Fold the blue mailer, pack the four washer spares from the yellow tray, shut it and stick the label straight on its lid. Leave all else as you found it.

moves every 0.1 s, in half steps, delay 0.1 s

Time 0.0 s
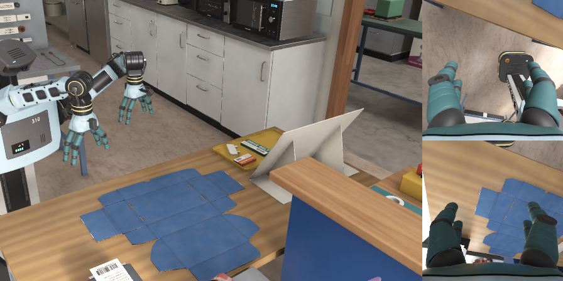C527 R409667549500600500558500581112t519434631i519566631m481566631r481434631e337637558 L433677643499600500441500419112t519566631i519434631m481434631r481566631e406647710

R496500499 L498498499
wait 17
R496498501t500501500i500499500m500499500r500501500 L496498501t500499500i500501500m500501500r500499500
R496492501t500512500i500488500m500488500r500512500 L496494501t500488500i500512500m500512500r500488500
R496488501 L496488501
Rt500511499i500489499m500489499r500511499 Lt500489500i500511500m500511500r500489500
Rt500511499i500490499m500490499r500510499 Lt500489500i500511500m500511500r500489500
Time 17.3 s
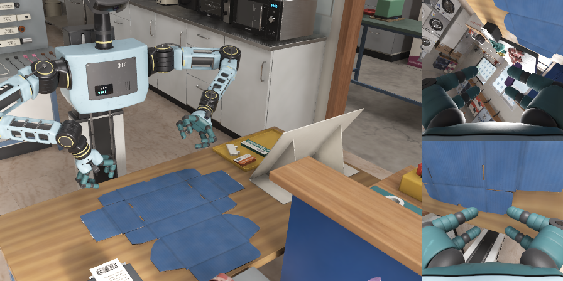C527 R416703563535591524425542449040t519472612i519528613m481528613r481472613e321645559 L488666572471525407584553488040t519528613i519472612m481472612r481528612e523633695

L417558600426626337500e493530520
L449588607436622345500e494524518
L482608607449614354500e495518512
L516616603460608366500e495516514
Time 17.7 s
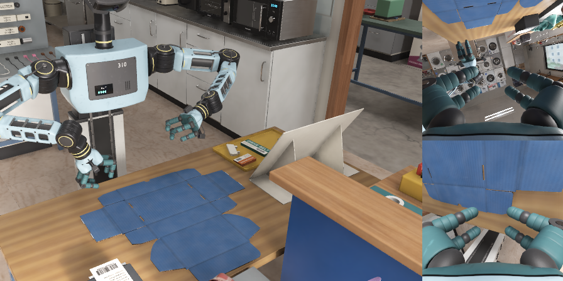C527 R416703563535591524425542449040t519472612i519528613m481528613r481472613e321645559 L472671586437532429561463430040t519528613i519472612m481472612r481528612e522637698

L544614596471600377500e495516514
L565606589482590389500e496510507
L575592581489580404500e496508509
L580576569496568417500e498504507
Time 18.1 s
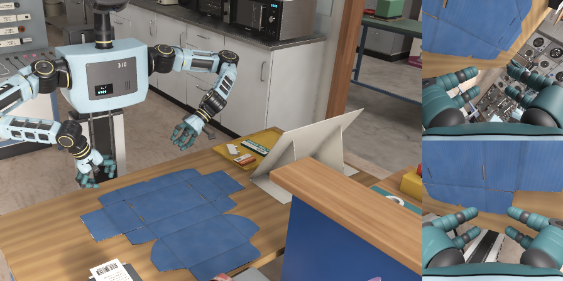C527 R416703563535591524425542449040t519472612i519528613m481528613r481472613e321645559 L476689602439565455482433428040t519528613i519472612m481472612r481528612e521639701

L576560558502556430500e498508507
L566544546503544444500
L554530534504532458500
L537518524504522472500
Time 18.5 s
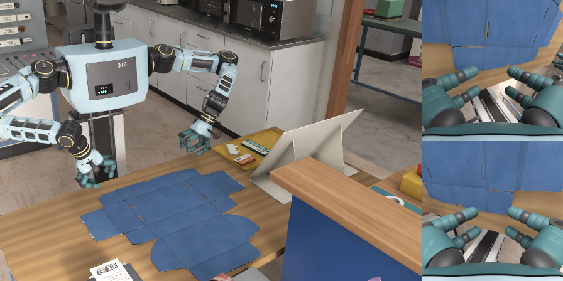C527 R416703563535591524425542449040t519472612i519528613m481528613r481472613e321645559 L487700612456585471436448444040t519528613i519472612m481472612r481528612e520640702

hold
hold
hold
L500500502501500498500
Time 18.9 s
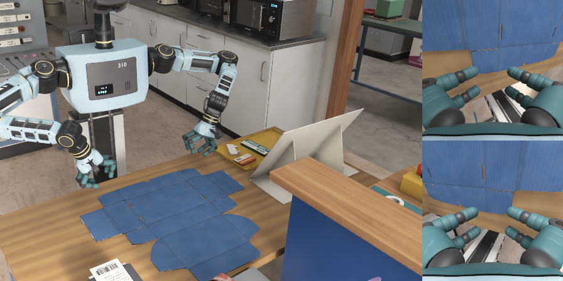C527 R416703563535591524425542449040t519472612i519528613m481528613r481472613e321645559 L492703615464590476425457449040t519528613i519472612m481472612r481528612e520640703

hold
hold
R497534505 L497534503
R496568507 L493568506
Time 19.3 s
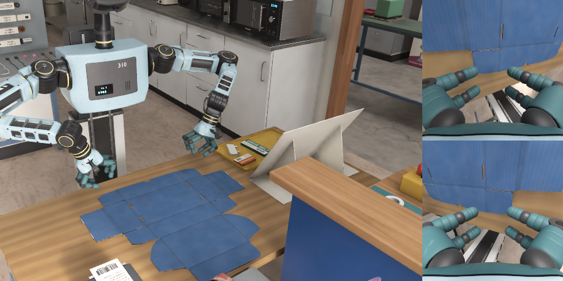C527 R416703563535591524425542449040t519472612i519528613m481528613r481472613e321645559 L492703615465591477425458449040t519528613i519472612m481472612r481528612e520640702

R493598512 L492598508
R493606512e511528502 L492604510
R492590510 L492588508
R498564509 L493564506
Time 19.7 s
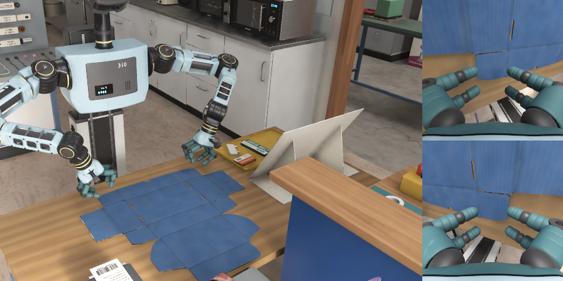C527 R416715564535591524425542449040t519472612i519528613m481528613r481472613e322648560 L492715615465591477425458449040t519528613i519472612m481472612r481528612e520644701

R509536512 L485536495
R518516516 L479516489
R520506516 L479506489
R513500511 L484502492
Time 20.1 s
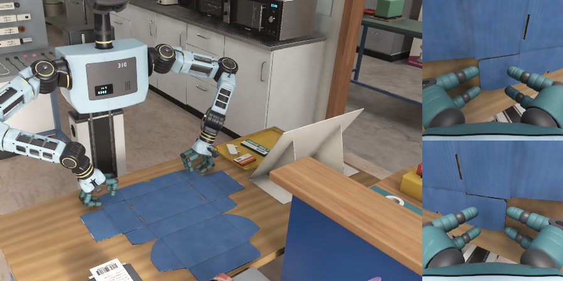C527 R416723566535591524425542449039t519472612i519527612m481527612r481472613e324651559 L490723615465591477425458449040t519528613i519472612m481472612r481528612e520647699

R510486508 L488486495i500499501m500499501
R508472508i500501501m500501501 L484474494
R495472503 L473474490
R477478499 L460478489
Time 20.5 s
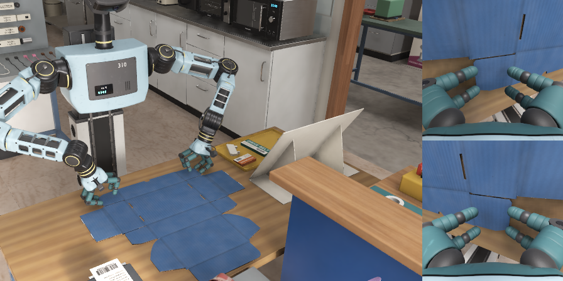C527 R417722566534591523425541449041t519472612i519530614m481530614r481472613e325651559 L489722614466591477425459449042t519528613i519470614m481471613r481528612e520647698

R464488496 L449488485
R462492495i500498498m500498498 L445490484m500502498
R476480502i500497498m500497498 L451478483i500503498m500503498
R498462509i500497497m500497497 L457460482i500503497
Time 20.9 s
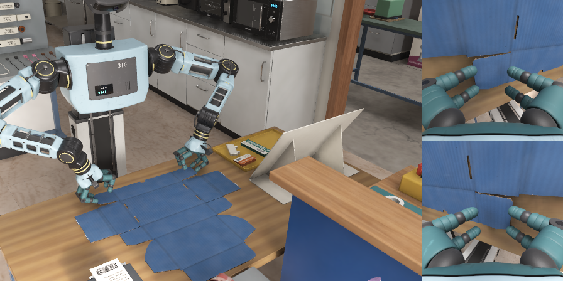C527 R413719565535591523425542449042t519472612i519530614m481530614r481472613e321648561 L484719613466591477425459449042t519528613i519470614m481470614r481528612e520648697

R519448520m500496497 L460446479i500504497m500504497
R533444527i500496497 L455444476
R545450534i500497497m500496497 L447450469i500504497m500504497
R552460539 L440462465
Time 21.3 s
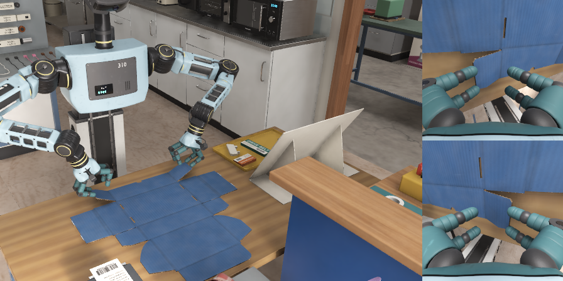C527 R413712566534591523424541449040t519472612i519528612m481528612r481472613e319646561 L479712611467591477424460448041t519528613i519471613m481472613r481528612e521648694

R557470542 L437472462
R557482542i500502502m500501502 L437484462m500499502
R555498540m500503503 L440500463i500497503m500497503
R552516539i500505505m500504505 L445518466i500495505m500495505e493524446
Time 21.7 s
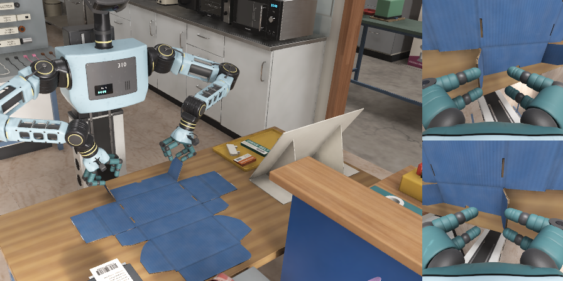C527 R420706571534591523425541449035t519472612i519524608m481524608r481472613e326648558 L471705605466591477424459449035t519528613i519477608m481477608r481528612e521650687

R548532536i500507506m500506506 L450534471i500493506m500493506
R543546533i500510507m500509507 L455546474i500491507m500490507
R538558528i500513508m500513509 L459558477i500487508m500486508
R533568525i500518510m500518510 L467566481i500483510m500482510
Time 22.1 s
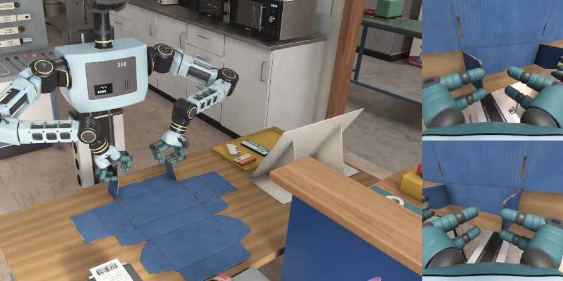C527 R428707576535591523425542448029t519472612i519517606m481517606r481472613e334652555 L463707600466591477424459449029t519528613i519483606m481483606r481528612e520653678

R532558521i500510504 L468556479i500488505m500492503
R524550521i500500499 L470550487m500501499
R517542519i500498498m500500499 L475544492
R513534513i500498498m500499498 L482534494i500497500m500502498
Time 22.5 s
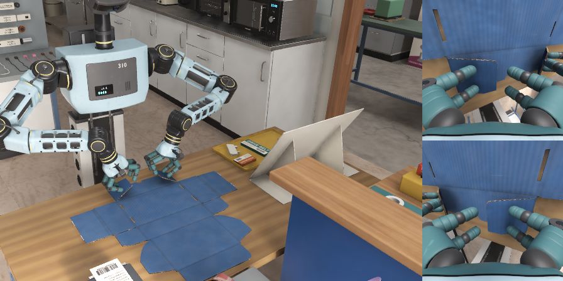C527 R433717579535591524425542449042t519472612i519531614m481532615r481472613e339658556 L458717596465591477425458449044t519528613i519468615m481470614r481528612e518658673

R508522506 L492522494i500499499
Rm500499498 Li500498499
hold
Li500496501
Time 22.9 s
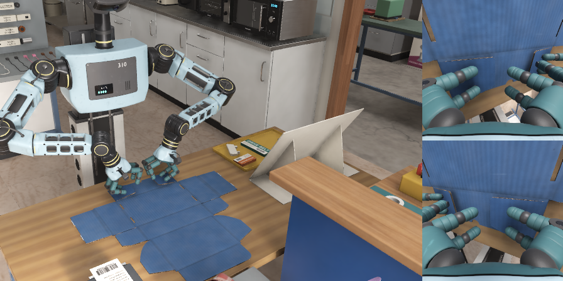C527 R435721581535591524425542449040t519472612i519528612m481528612r481472613e341660556 L457720596466591477425459449040t519528613i519472612m481472612r481528612e516660672

L496506499
Li500495502m500499501
R498498499i500502502m500503502 L500500502
R479476482m500504502 L524476513
R461450458 L552452520m500498502
